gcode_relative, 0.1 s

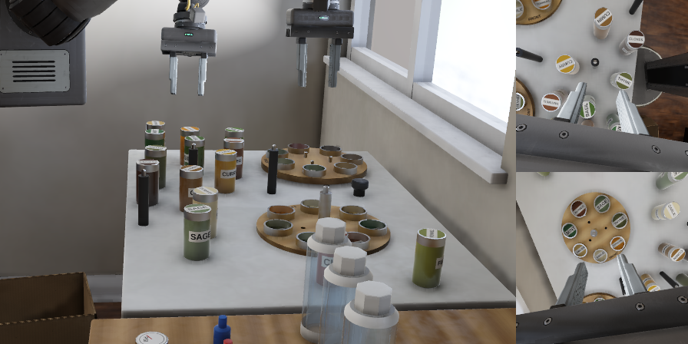R 513 -307 273, -2 -12 -99, -98 20 0, 44. L 358 -23 204, -12 -34 -93, -94 33 0, 44. Camera -64 -1497 514, 35 89 -30, 93 -36 5

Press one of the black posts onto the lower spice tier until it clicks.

T1 G91 G1 X1.0 Y6.7 Z-5.4 A-0.8 B-0.3 C7.9 S44.1
T2 G91 G1 X0.2 Y-10.5 Z-10.7 A-2.0 B0.4 C7.1 S44.4
